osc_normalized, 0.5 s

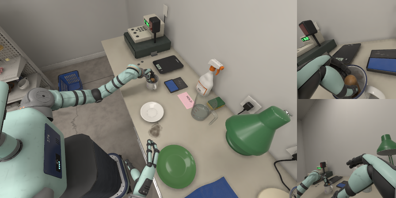R 400 -159 310, 3 93 -38, 89 14 43, 81, tips 13 -10 103, 18 89 104, 3 90 105. L 667 323 79, 39 -22 -89, -66 -75 -10, 31, tips 13 -16 104, 18 -58 106, 3 -60 105. Camera 395 -272 757, 21 54 -82, 92 -39 -2

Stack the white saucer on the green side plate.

[-0.001, -0.003, 0.000, 0.000, 0.000, 0.000, -1.00, 0.000, 0.000, 0.000, 0.000, 0.000, 0.000, 0.000, 0.000, 0.000, -0.263, -0.242, 0.220, 0.164, -0.142, -0.182, 0.27, -0.001, -0.031, 0.000, 0.000, -0.019, -0.006, 0.007, 0.009, -0.001]
